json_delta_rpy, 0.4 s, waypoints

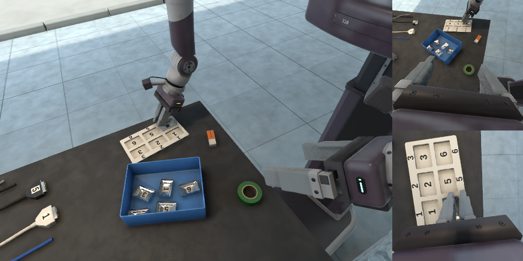R 471 -418 31, 50 -9 -86, -1 -99 10, 13. L 433 35 268, 17 -76 -63, -97 -1 -24, 94. Camera 655 123 563, -35 -58 -73, -82 57 -6

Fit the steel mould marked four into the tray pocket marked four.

{"right": {"position": {"x": -3.4, "y": 0.8, "z": 24.8}, "rotation": {"roll": -0.2, "pitch": -0.4, "yaw": 0.0}}, "left": {"position": {"x": 0.1, "y": -0.1, "z": 0.0}, "rotation": {"roll": 0.0, "pitch": -0.1, "yaw": 0.0}}}
